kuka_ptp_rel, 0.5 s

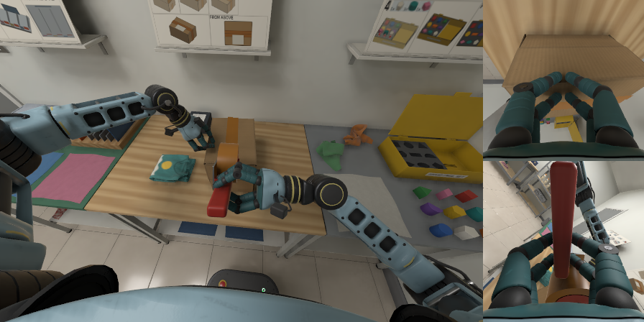R joints 16 39 -41 135 100 -40 -16, 298 69 325, -5 100 -2, 54 4 84, 15, tips 19 -16 130, 19 15 131, -19 14 130, -19 -18 131. L joints 94 53 -101 95 -77 60 44, 540 176 203, 17 -38 -91, 98 14 13, 4, tips 18 10 131, 19 -10 131, -19 -10 131, -19 10 131. Torso joints 767. Base. Head 6 52. Camera 126 8 641, 62 6 -78, 10 -99 0

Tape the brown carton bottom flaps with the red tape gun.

R: PTP_REL {A1 -0.32, A2 -0.22, A3 -0.04, A4 -0.63, A5 0.39, A6 -0.18, A7 -1.03}
R: GRIP(0.1)
R: SET_middle({middle_x 0.0, middle_y 1.0, middle_z 1.1})
L: GRIP(4.0)
